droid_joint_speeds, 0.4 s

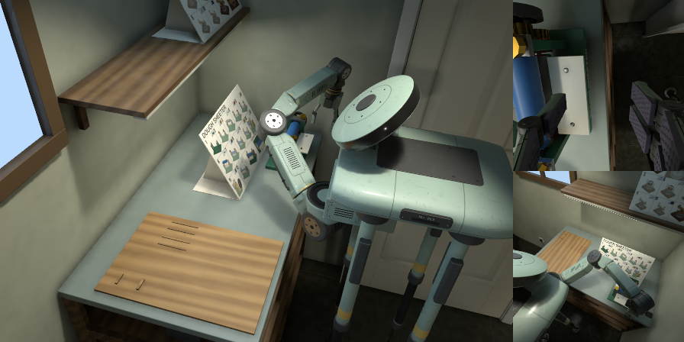R joints 34 120 76 84 68 107 -30, 316 -507 179, 13 -4 -99, -99 7 -13, 67. Torso joints 587. Base. Camera 184 1028 1082, 20 -77 -61, -96 -28 3

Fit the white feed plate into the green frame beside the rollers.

[0.07, -0.02, -0.12, 0.04, -0.29, 0.00, -0.25, 0.34, 0.000, 0.000, 0.000, 0.000]
